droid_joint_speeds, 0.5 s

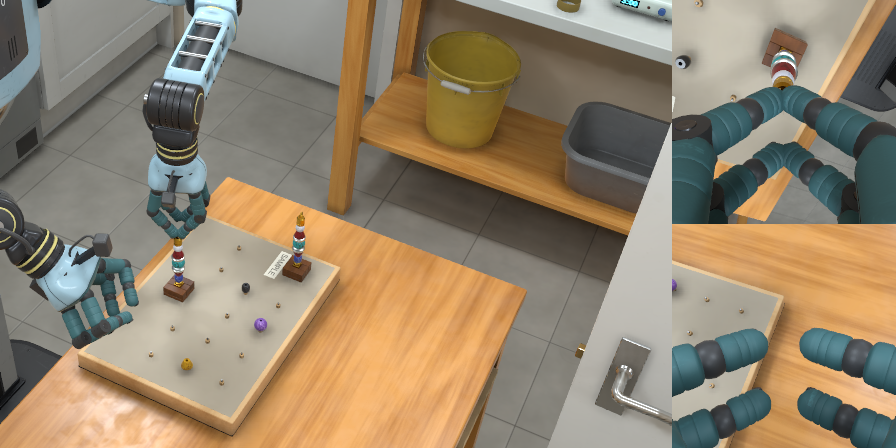R joints 79 78 -85 126 58 -48 129, 526 -240 1102, 67 24 -70, 34 -94 0, 14, tips 19 -15 109, 19 15 109, -19 15 109, -19 -15 109. L joints 89 19 -93 94 -92 86 -82, 447 9 1047, 0 0 -100, -92 -38 0, 0, tips 20 5 130, 19 -7 131, -19 -5 130, -19 5 130. Torso joints 805. Base. Camera 1072 -954 2086, -27 70 -67, 90 42 8

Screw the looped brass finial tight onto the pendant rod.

[0.00, 0.00, 0.00, 0.00, 0.00, 0.00, 0.00, 0.88, 0.000, 0.000, 0.000, 0.000, 0.000, 0.000, 0.000, 0.000, 0.000, 0.000, 0.000, 0.000, 0.00, -0.01, 0.00, -0.02, 0.00, 0.01, -0.14, 1.00, -0.002, 0.003, 0.002, 0.002, 0.000, 0.000, 0.000, 0.000, 0.000, 0.000, 0.000, 0.000, 0.000, 0.000, 0.000, 0.000]
